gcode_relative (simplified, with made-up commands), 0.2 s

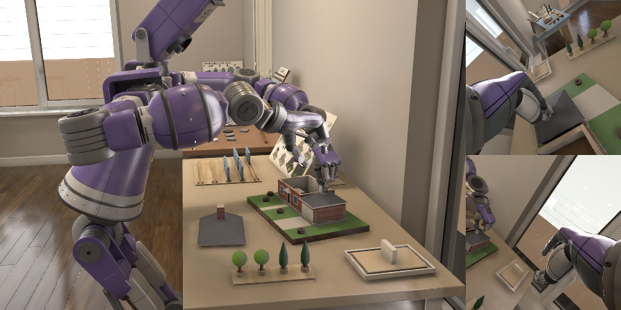R 419 -409 316, 40 15 -91, 85 31 42, 24, tips 15 20 124, 15 74 125, 6 43 74, -10 40 66. L 550 -62 116, 1 0 -100, -22 98 -1, 6, tips 16 -31 124, 16 -59 126, 7 -45 63, -10 -43 55. Base. Camera 150 -1354 592, 10 96 -27, 99 -11 -2

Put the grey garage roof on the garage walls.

T2 G91 G1 X-0.1 Y0.0 Z-1.2 A0.0 B0.0 C0.0 S0.0
